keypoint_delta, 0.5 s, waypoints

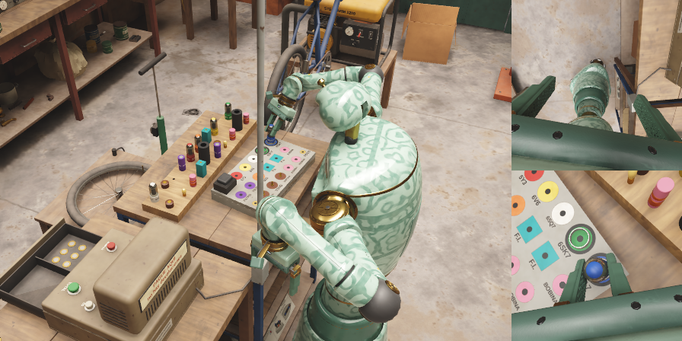R 54 1285 1808, -45 83 -31, -57 0 82, 28. L 42 1056 880, 0 100 1, -72 -1 69, 110. Base. Camera 1390, 0 64 77, 100 0 0

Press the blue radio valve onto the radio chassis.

R497518499487501521517501478 L499500501501499500501499500 B500500500
